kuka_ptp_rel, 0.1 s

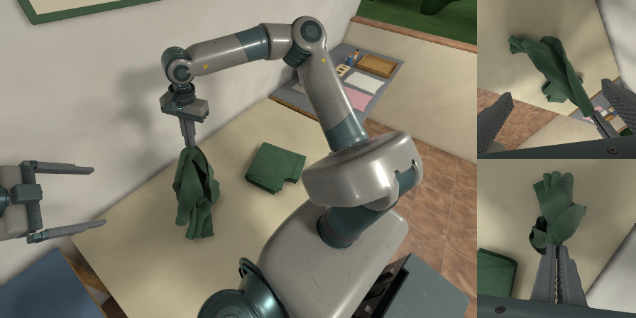R joints 128 10 -106 92 -53 82 -48, 536 41 447, 0 0 -100, 85 53 0, 4. L joints 100 79 -70 109 131 -84 108, 487 344 476, 14 -67 -73, 90 -22 37, 128. Torso joints 765. Base. Camera 58 263 955, 48 -45 -75, -64 -77 5

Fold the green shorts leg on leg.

R: PTP_REL {A1 1.06, A2 0.42, A3 0.70, A4 -1.14, A5 0.95, A6 1.85, A7 -0.80}
R: GRIP(0.0)
L: PTP_REL {A1 -0.47, A2 0.81, A3 -0.07, A4 0.55, A5 2.01, A6 2.18, A7 2.14}
